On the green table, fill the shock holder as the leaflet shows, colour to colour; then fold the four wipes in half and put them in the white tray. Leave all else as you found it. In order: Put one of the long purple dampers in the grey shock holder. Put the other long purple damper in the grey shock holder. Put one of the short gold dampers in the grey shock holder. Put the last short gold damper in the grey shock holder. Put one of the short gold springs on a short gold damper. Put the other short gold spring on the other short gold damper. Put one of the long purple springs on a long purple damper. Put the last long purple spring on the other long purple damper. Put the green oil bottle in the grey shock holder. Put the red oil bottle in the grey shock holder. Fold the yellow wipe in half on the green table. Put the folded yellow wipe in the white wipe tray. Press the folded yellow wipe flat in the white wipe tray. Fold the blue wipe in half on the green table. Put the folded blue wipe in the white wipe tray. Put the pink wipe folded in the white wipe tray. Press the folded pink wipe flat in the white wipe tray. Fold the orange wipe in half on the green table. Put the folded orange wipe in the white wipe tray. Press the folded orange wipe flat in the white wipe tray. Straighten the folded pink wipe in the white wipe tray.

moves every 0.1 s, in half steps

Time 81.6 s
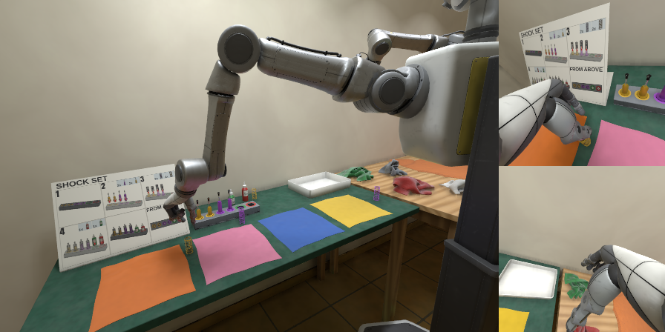C515 R632494536500600500494500600104t509490633i525612635m507613635r489613631e721451510 L441590431516596522592494461014t515470635i516428636m507453580r489456571e496463406

L502500486489532508500
L502500486490532507500
L501500487493532508500
L503500490495532506500
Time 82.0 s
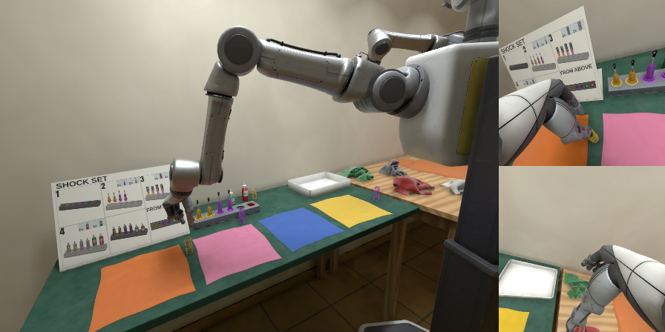C515 R632494536500600500494500600104t509490633i525612635m507613635r489613631e721451510 L440590428515598511580495440014t515470635i516428636m507453580r489456571e496465406

L503502490495532506500
L503502490496532508500
L504500492496534508500
L502500493498534507500
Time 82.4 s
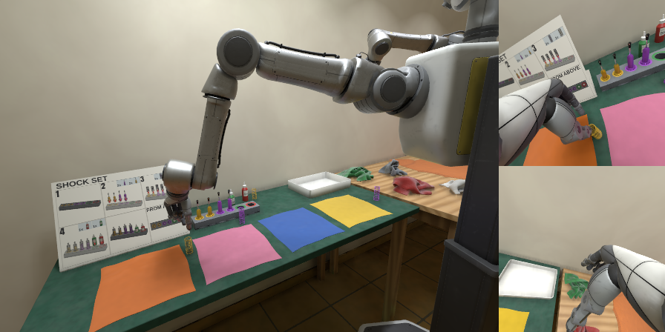C515 R632494536500600500494500600104t509490633i525612635m507613635r489613631e721451510 L440591426511599504562496422014t515470635i516428636m507453580r489456571e496467405

L502502493498534507500
L504502495499534508500
L504502495500532507500
L504502495500532507500
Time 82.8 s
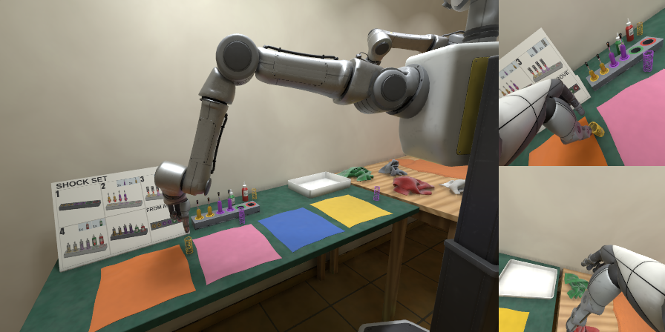C515 R632494536500600500494500600104t509490633i525612635m507613635r489613631e721451510 L440592425506600501541498409014t515470635i516428636m507453580r489456571e495470404

L504502495500534507500
L502502496500532507500
L503502498501528504500
L503500498501522504500
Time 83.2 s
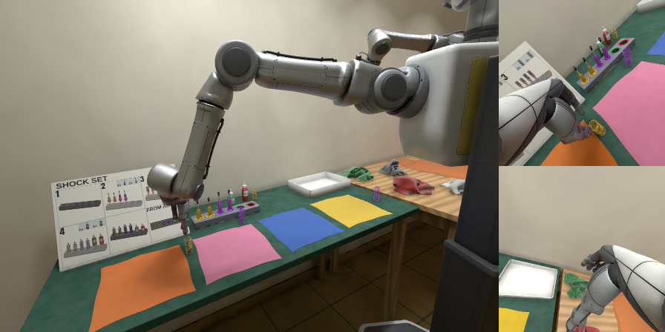C515 R632494536500600500494500600104t509490633i525612635m507613635r489613631e721451510 L440593425501600500518499402014t515470635i516428636m507453580r489456571e494473403

L503500498501516504500
L503498498501510502500
hold
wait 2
Lt499504500i500494501m499500504
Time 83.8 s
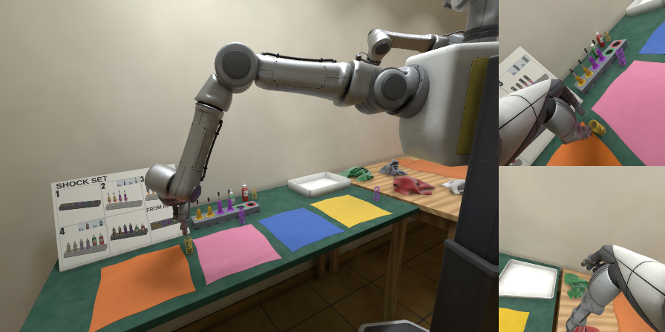C515 R632494536500600500494500600104t509490633i525612635m507613635r489613631e721451510 L440593425500600500512500401014t515470635i516428636m507453580r489456571e494475403

L502498499t497516502i500481502m499496522
Lt495529501i506469501m497472546
Lt495532499i506468499m499447549
Lt496525496i506477497m499440531
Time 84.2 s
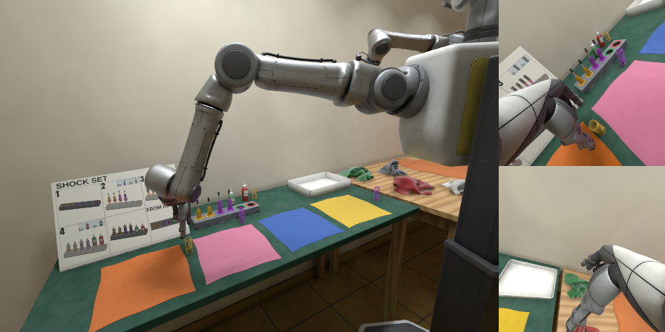C515 R632494536500600500494500600104t509490633i525612635m507613635r489613631e721451510 L440593425500600500512500401066t511497636i520399637m504430625r489456571e494475403

Li505489498m503464510
Lm502481500
hold
Lt500498500i501502500m500503500
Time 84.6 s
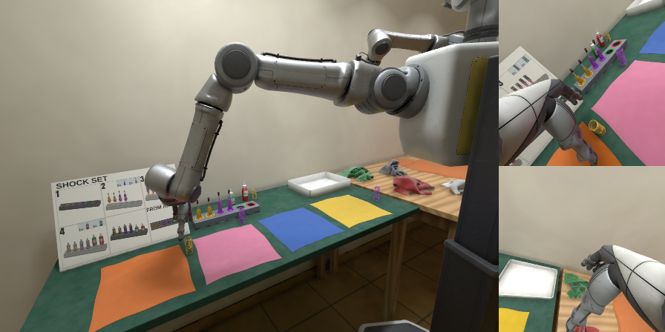C515 R632494536500600500494500600104t509490633i525612635m507613635r489613631e721451510 L440593425500600500512500401104t509509633i525388635m506389635r489456571e494475403

L502500499t501494501i500506501m500509501
L502504499t501491501i500508500m500513500
L503506498t502489500i500510500m500512500
L503506498t502489500i500510500m500511500
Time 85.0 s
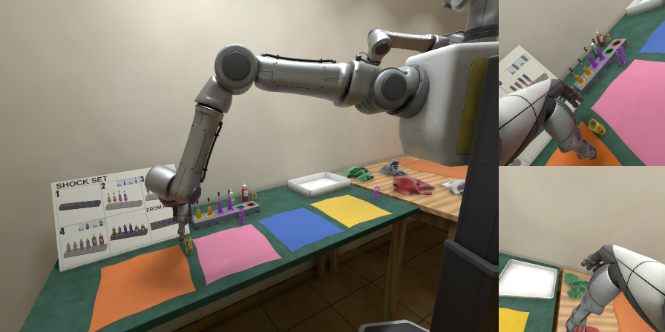C515 R632494536500600500494500600104t509490633i525612635m507613635r489613631e721451510 L440594425500600500512500401085t510500634i525397635m506402635r489456571e494476403

L502508499t502490500i500510500m500511500
L502508499t502490500i500511500m500511500
L503510498t502489500i500511500m500511500
L503510498t502489500i500511500m500511500
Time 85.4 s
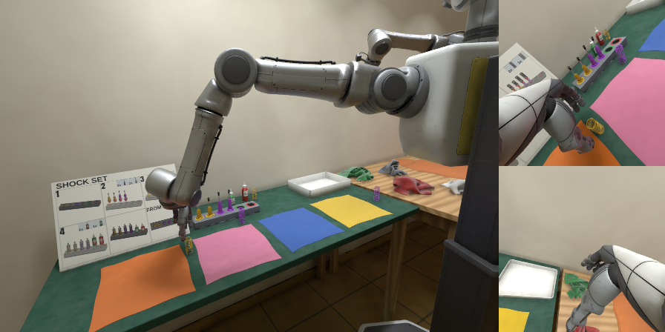C515 R632494536500600500494500600104t509490633i525612635m507613635r489613631e721451510 L440597425500600500512500401059t512488634i525410635m506415635r489456571e493478402

L503508498t502490500i500511500m500505500
L502508499t499500500i500501500
L502510499t500493499i500504499m500505498r500500498
L503510498t500500501i500502500m500502500r500501500
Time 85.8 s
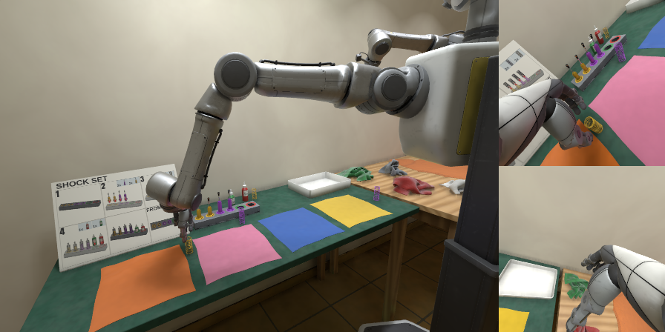C515 R632494536500600500494500600104t509490633i525612635m507613635r489613631e721451510 L440599425500600500512500401045t513481634i525417635m506421635r489456571e493480402

L503510498t501496500i500505500r500500501
L502510499t500497500i500501500m500501500r500500501
L502510499t501487498i500506499m500505499r500499498e499514506
L503508498t500499500i500501500m501500500r500500499
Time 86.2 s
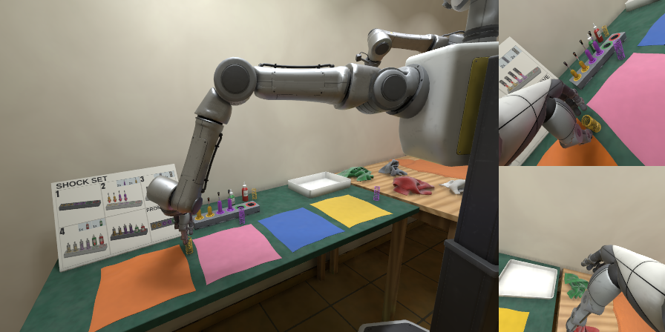C515 R632494536500600500494500600104t509490633i525612635m507613635r489613631e721451510 L440602425500600500512500401035t514475634i525422635m506425635r489456571e493483402

L503508500m500498501
L503508498m500496501r500500501
L503506498r500500501
L502504499
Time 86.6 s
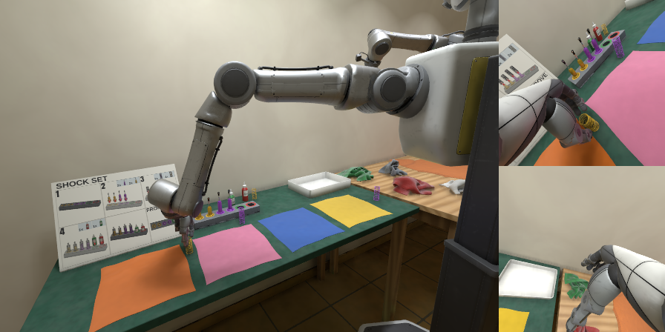C515 R632494536500600500494500600104t509490633i525612635m507613635r489613631e721451510 L440604425500600500512500401037t514476634i525423635m507422635r489456571e492485402

L502504499
L503504498
hold
hold
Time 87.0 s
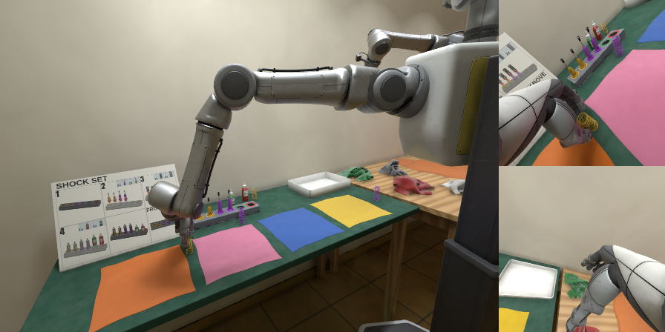C515 R632494536500600500494500600104t509490633i525612635m507613635r489613631e722451510 L440606425500600500512500401037t514476634i525423635m507422635r489457571e492486402

hold
Lt501496500i500503500m500504500
Lt501495500i500505500m500505500
L503498498m500505500
Lt501496500i500505500m500505500
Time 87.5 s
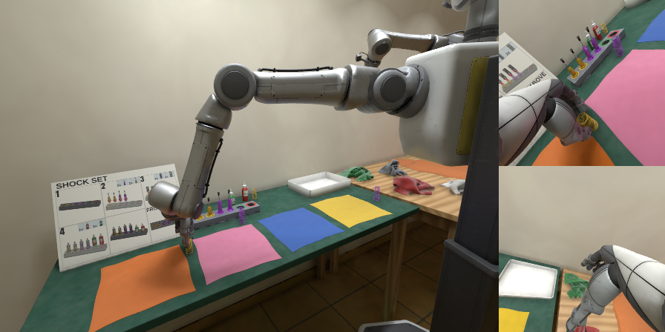C515 R632494536500600500494500600104t509490633i525612635m507613635r489613631e721451510 L440606425500600500512500401028t515472634i525427635m507427636r489457571e492486402

Lt501497500i500505500m500505500
Lt500497500i500505500m500505500
Lt501497500i500505500m500505500
Lt501497500i500505500m500505500
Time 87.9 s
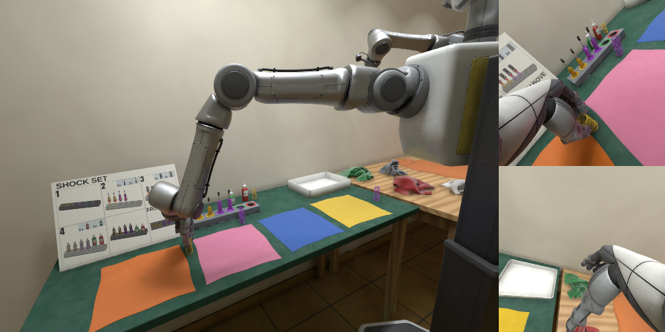C515 R632494536500600500494500600104t509490633i525612635m507613635r489613631e721451510 L440606425500600500512500401020t515469634i525433636m506433636r489457571e492486402

Lt500501500i500503500m500506500
Lt500498499i500501499m500501499
Lt501492498i500502499m500502498r500500498
Lt501490498r500500497
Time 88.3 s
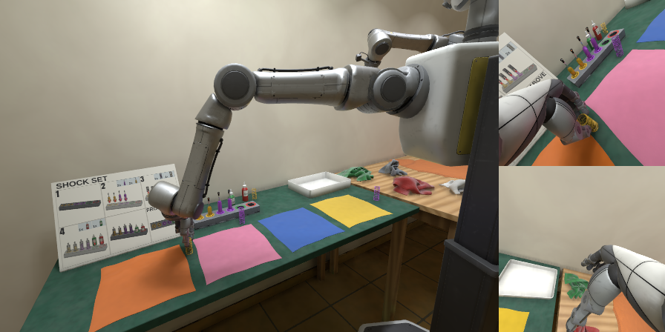C515 R632494536500600500494500600104t509490633i525612635m507613635r489613631e721451510 L440606425500600500512500401018t515468634i526434635m507434635r489457570e492486402

L503496500t501493499r500500497
L503484500t500495499i499503499r500500497
L503472500t500496499r500500497
L501458502500502500500r500500497
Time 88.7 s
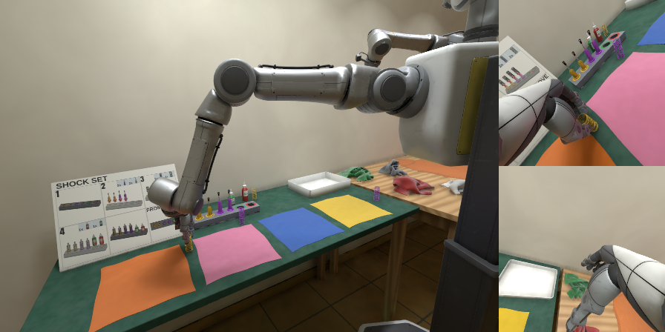C515 R632494536500600500494500600104t509490633i525612635m507613635r489613631e721451510 L440602425500600500512500401018t516468634i525434635m507434635r489456566e492483402

L499448508
L500440524500502500500t500494499r500499498
L501436542500504500500
L501438556500504500500t500494499m500503499r500499498
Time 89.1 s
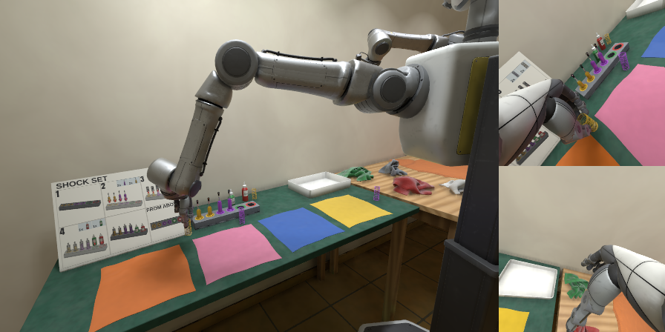C515 R632494536500600500494500600104t509490633i525612635m507613635r489613631e722451510 L440589432500600499510499400018t516468634i525434635m507434635r489456564e494473404

L503444565502506499500t500494498r500499498
L502450570502508499500t500494498
L500452574500508500500t500494498
L501456573500508500500t500494499r500499499
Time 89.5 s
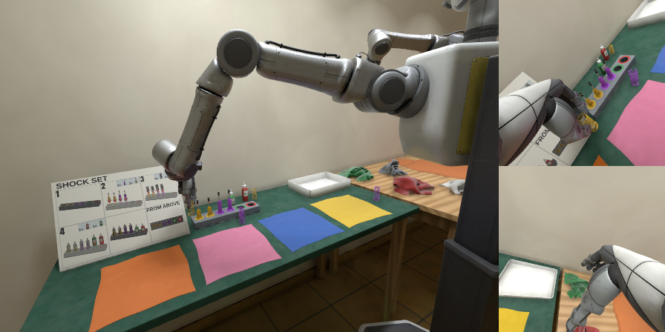C515 R632494536500600500494500600104t509490633i525612635m507613635r489613631e721451510 L440579448500600499504499400018t516468634i525434635m507434635r489455562e496466406

L503458575503510500500t500494499
L501468576503510500500t500493499i500504499
L500476574500508500500t500493498m500504499
L500488562t500493498
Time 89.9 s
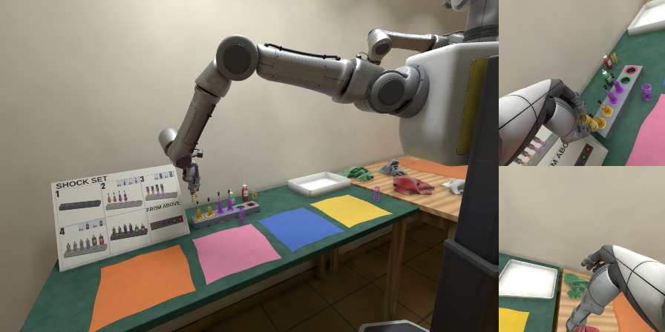C515 R632494536500600500494500600104t509490633i525612635m507613635r489613631e721451510 L440573465500600499498499400017t516468634i526434635m507434635r489454562e495467407

L501496552t500493498r500500499
L500502537t500493498
L500502527t500493498
L502502513
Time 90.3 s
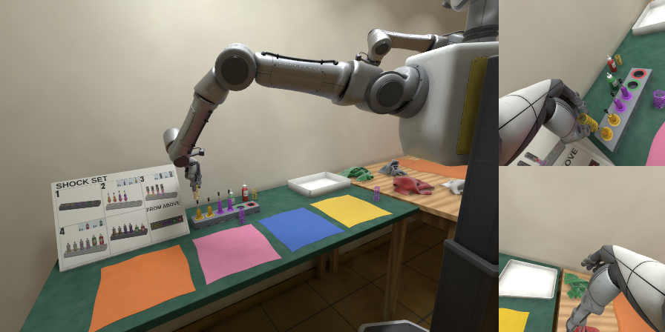C515 R632494536500600500494500600104t509490633i525612635m507613635r489613631e721450510 L439574473500600499498499400017t516468634i526434635m507434636r489454561e494472408

hold
hold
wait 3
L505498496
hold
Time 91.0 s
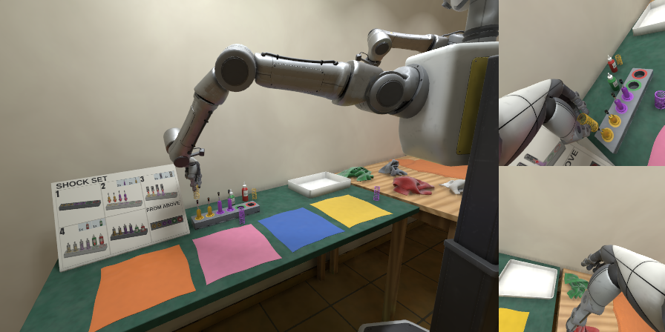C515 R632494536500600500494500600104t509490633i525612635m507613635r489613631e722451510 L439574473500600500498500400017t516468634i526434635m507434636r489454561e494472408

hold
hold
L503504498
L503510498501500502500
L504516499
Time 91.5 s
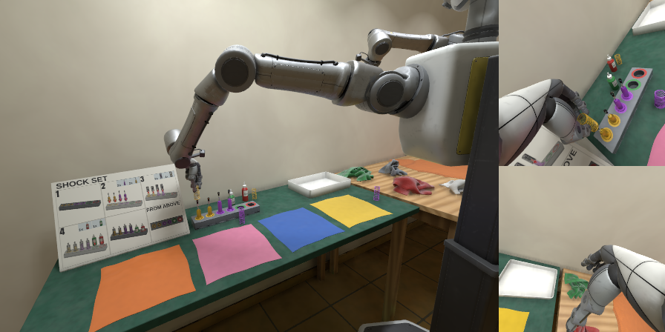C515 R632494536500600500494500600104t509490633i525612635m507613635r489613631e721451510 L439575473500600500498500400017t516468634i526434635m507434636r489454561e494473408

L504518499
L504522499500500503500
L503524498
L503524498
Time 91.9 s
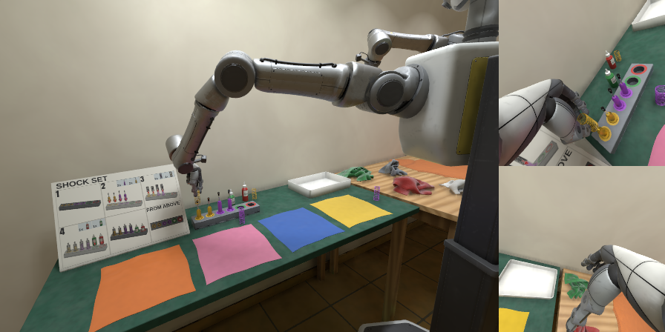C515 R632494536500600500494500600104t509490633i525612635m507613635r489613631e721451510 L440581473498600500498500400017t516468634i526434635m507434636r489454561e493476409

L503522498
L503518498
L502516496
L502516496
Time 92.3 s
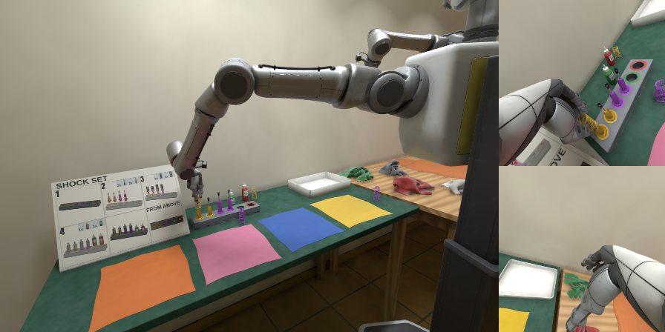C515 R632494536500600500494500600104t509490633i525612635m507613635r489613631e722450510 L440586473498600500498500400017t516468634i526434635m507434636r489454561e492481409

L502516496
L503516498
L503516498
L503514498
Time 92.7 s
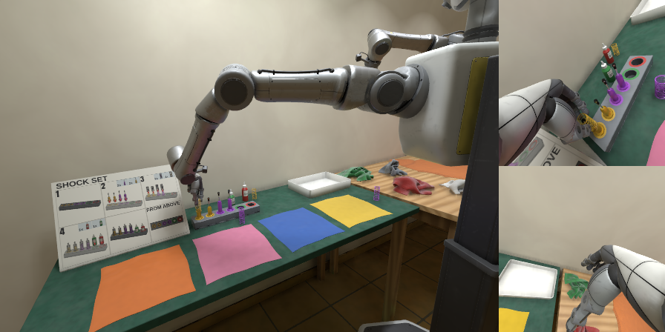C515 R632494536500600500494500600104t509490633i525612635m507613635r489613631e722451510 L440590473498600500498500400017t516468634i526434635m507434636r489454561e492484409

L503516498
L503516498
L502512496
L502510496
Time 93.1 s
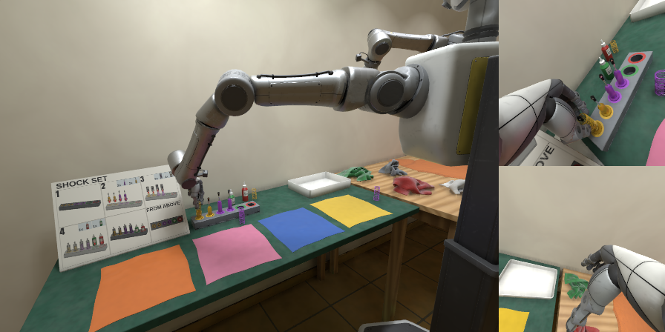C515 R632494536500600500494500600104t509490633i525612635m507613635r489613631e722451510 L439594473498600500498500400017t516468634i526434635m507434636r489454561e492488410

L503508498
hold
hold
hold
Lt501496499i499502499m500502499
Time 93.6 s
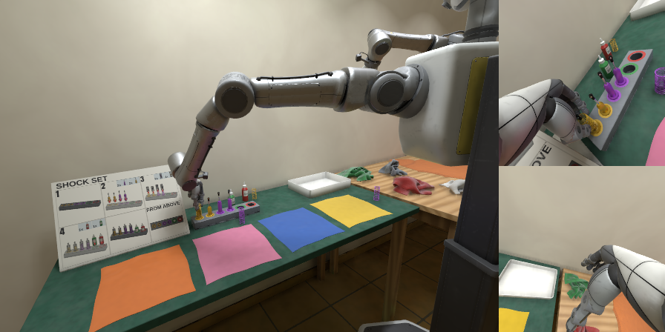C515 R632494536500600500494500600104t509490633i525612635m507613635r489613631e722451510 L440595473498600500498500400017t516468634i526434635m507434636r489454561e492489410

Lt500501500i500501500m500501500
Li500499500m500499500
hold
Lt500501500i500498500m500498500
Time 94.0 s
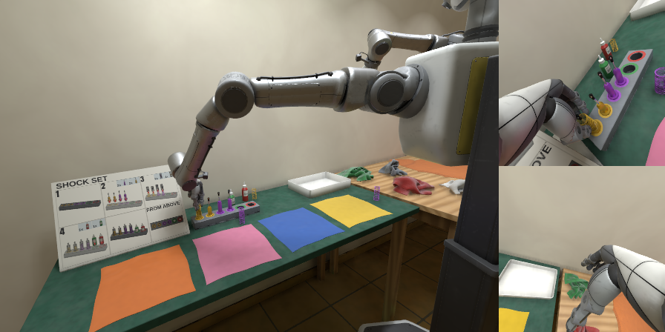C515 R632494536500600500494500600104t509490633i525612635m507613635r489613631e722450510 L439595473498600500498500400020t515469634i526433635m507433636r489454561e492489410

Li500498500m500498500
Lt499505500i500495500m500494500r500500501
Lt499507500i500491500m500490500r500502505
Lm500492500r500503507
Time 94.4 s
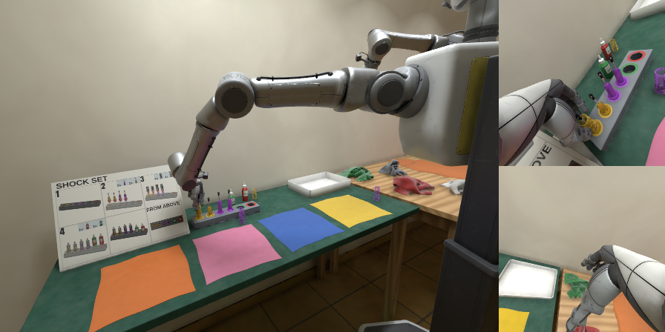C515 R632494536500600500494500600104t509490633i525612635m507613635r489613631e721450510 L440595473498600500498500400033t514475634i526426635m507425636r489455564e492489410

Lt500503500r500502507
Lr500501505
Lr500500504
hold
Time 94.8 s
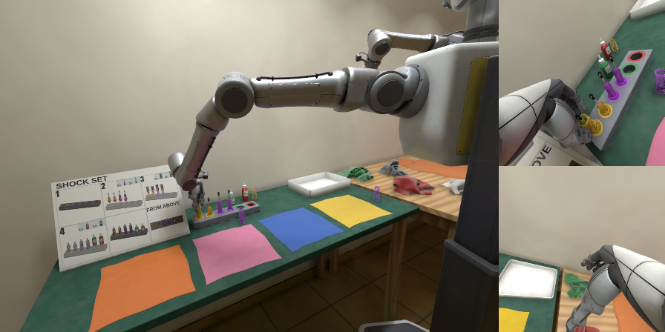C515 R632494536500600500494500600104t509490633i525612635m507613635r489613631e721450510 L439595473498600500498500400037t514476634i526423635m507423636r489457570e492489410

hold
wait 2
L503484498
L503468498
L503452498
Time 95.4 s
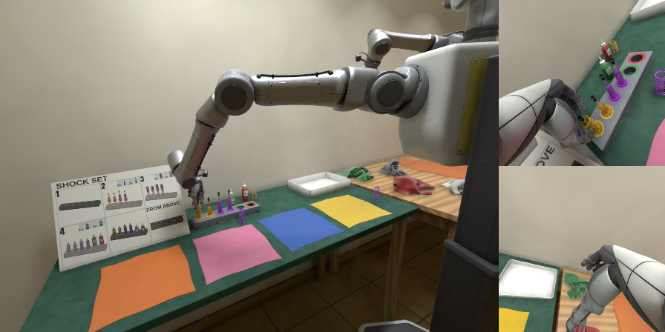C515 R632494536500600500494500600104t509490633i525612635m507613635r489613631e721450510 L439592473498600500498500400037t514476634i526423635m507423636r489457571e492486409

L504442499
L516434508
L531432522
L547448537502502499500
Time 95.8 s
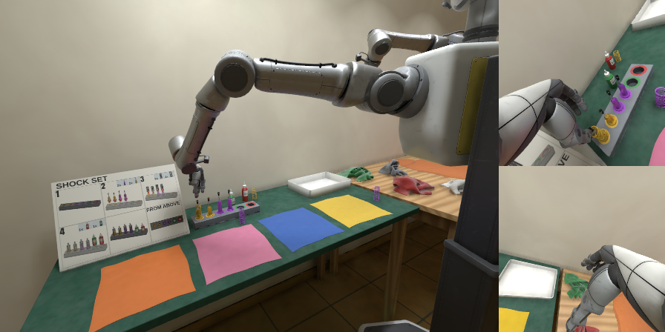C515 R632494536500600500494500600104t509490633i525612635m507613635r489613631e722450510 L442579476498600500498500400037t514476634i526423635m507423636r489457571e494474409

L561468550502506499500
L569484554499510498500
L570492555499514498500
L571496557500518497500
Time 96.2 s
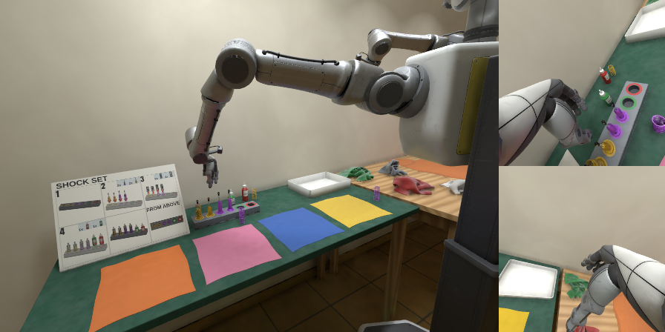C515 R632494536500600500494500600104t509490633i525612635m507613635r489613631e721450510 L456575488499600499491499400037t514476634i526423635m507423636r489457571e494470410

L570496555500520497500
L570496555502520499500
L570496558502518499500
L566498560500514497500
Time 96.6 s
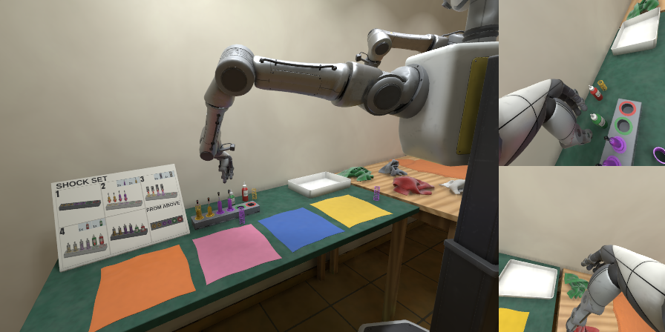C515 R632494536500600500494500600104t509490633i525612635m507613635r489613631e721450510 L471575501499600500477500403037t514476634i526423635m507423636r489457571e493474413

L563498563500510497500
L560502565502508499500
L558504566500508500500
L557508568500506500500
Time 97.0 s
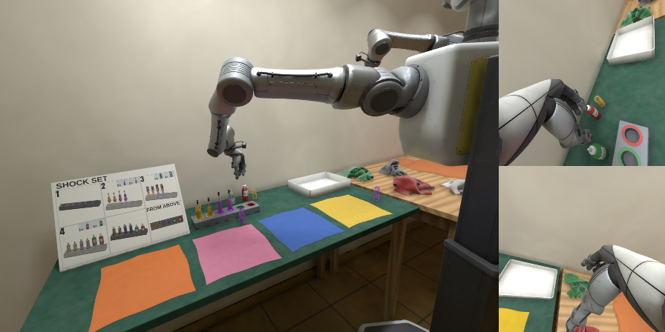C515 R632494536500600500494500600104t509490633i525612635m507613635r489613631e721450510 L485576515500600500470500405037t514476634i526423635m507423636r489457571e493481420

L555512569502506499500
L554516570502506499500
L548522566500504500500e508534566
L541536557501504502500
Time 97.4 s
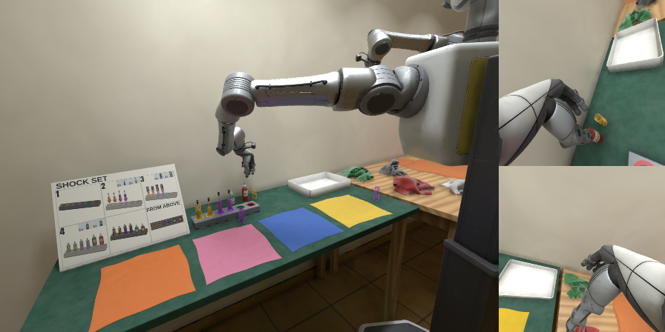C515 R632494536500600500494500600104t509490633i525612635m507613635r489613631e721450510 L496580531501600499467500406037t514476634i526423635m507423636r489457571e494489433

L531550542
L518560524
L510556510
L506544501
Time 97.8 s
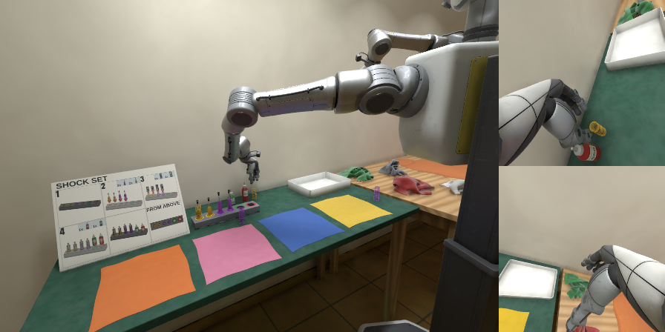C515 R632494536500600500494500600104t509490633i525612635m507613635r489613631e721450510 L500593538500600500465500406037t514476634i526423635m507423636r489457571e496499441

L502530499
L502516499
hold
hold
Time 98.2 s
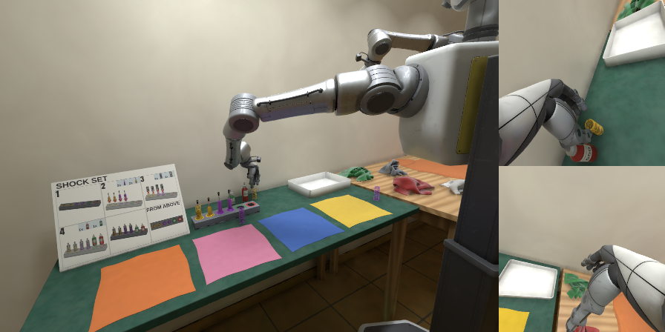C515 R632494536500600500494500600104t509490633i525612635m507613635r489613631e721450510 L500597538500600500466500406037t514476634i526423635m507423636r489457571e496502441

hold
L502504496
L502514496
L502520496
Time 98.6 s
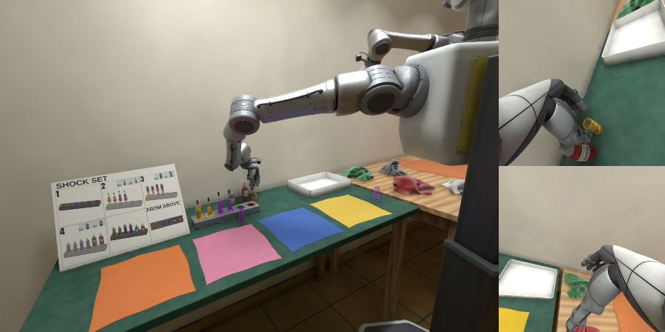C515 R632494536500600500494500600104t509490633i525612635m507613635r489613631e721450510 L500600538500600500466500406037t514476634i526423635m507423636r489457571e497504441

L502520499
L502518499
L500516497
L500512497
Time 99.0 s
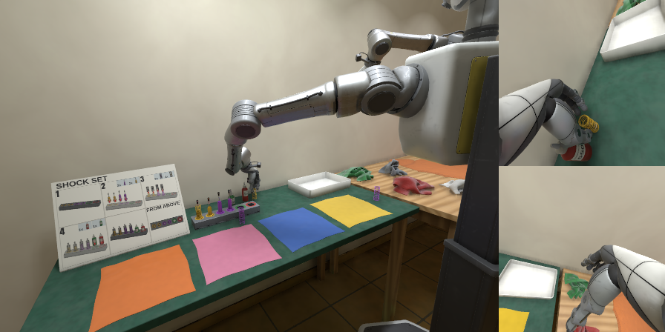C515 R632494536500600500494500600104t509490633i525612635m507613635r489613631e721450510 L500604537500600500466500406037t514476634i526423635m507423636r489457571e497507442

L502508499
hold
L503498498
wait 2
Lt500499500i499502500m500503499
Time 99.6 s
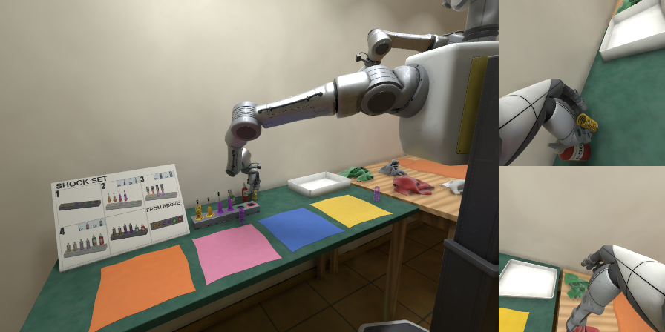C515 R632494536500600500494500600104t509490633i525612635m507613635r489613631e721450510 L500605537500600500466500406037t514476634i526423635m507423636r489457571e498509442

Lt501496500i499505500m500506499
hold
Lt501496500i500505500m500504500
Lt500497500i500505500m500504500
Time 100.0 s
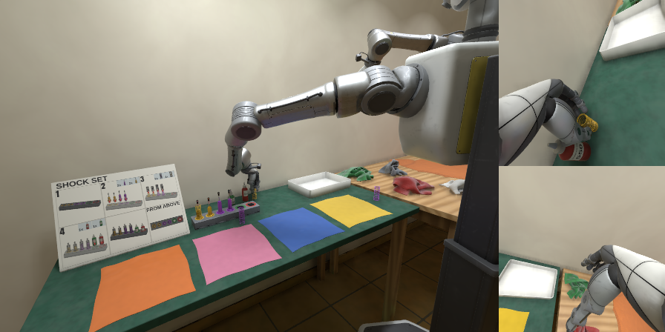C515 R632494536500600500494500600104t509490633i525612635m507613635r489613631e721450510 L500605537500600500466500406027t515472634i525429635m507429635r489457571e498509442

Lt500497500i500505500m500504500
Lt500497500i500505500m500504500
Lt500497500i500505500m500504500
Lt501497500i500505500m500504500
